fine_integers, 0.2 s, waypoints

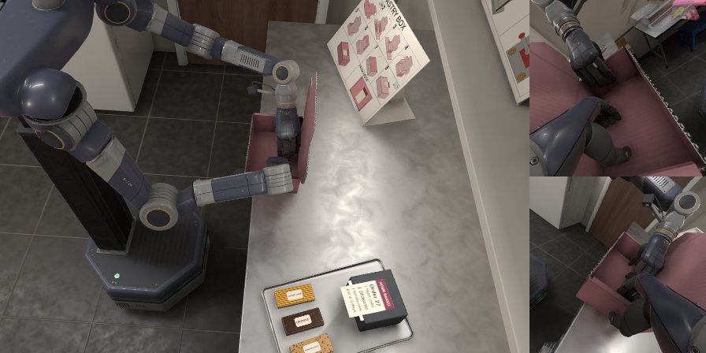R 530 -93 37, -1 3 -100, 2 100 3, 18, tips 15 34 123, 22 66 125, 4 67 125, -12 66 121, -28 64 109. L 551 64 17, 0 0 -100, -13 99 0, 51, tips 15 -14 124, 21 -80 125, 4 -80 125, -12 -80 121, -28 -82 109. Base. Camera 530 -801 1130, -2 56 -83, 100 6 2
52974,-9299,3709,-267,-31332,-452,1755,1544,3407,12292,2183,6642,12506,420,6683,12475,-1239,6639,12118,-2771,6426,10920,55085,6422,1749,-2053,31308,55,5073,1509,-1403,12443,2121,-7953,12542,369,-7999,12520,-1244,-7991,12130,-2767,-8186,10909,0,0,0

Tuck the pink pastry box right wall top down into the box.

53037,-9504,3348,-314,-31284,-335,0,1845,6265,10939,2028,4469,11702,433,5506,11977,-1237,6153,12021,-2766,6416,10921,54989,6814,565,-2023,31381,588,4877,1515,-1352,12444,2125,-7295,12485,384,-8100,12614,-1241,-7997,12125,-2736,-8116,10915,-4,3,3
